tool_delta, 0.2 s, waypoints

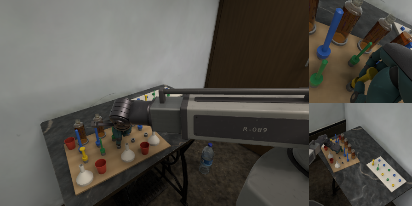R -146 454 493, -8 99 -7, -18 5 98, 0, tips 18 37 104, 20 57 104, 7 32 77, -8 29 70, -17 30 60. Base. Camera 499, 1 48 88, 100 -1 0

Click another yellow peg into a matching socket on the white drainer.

R499505458t500503498i501495497m500499496r500499496l500500499 B500500500
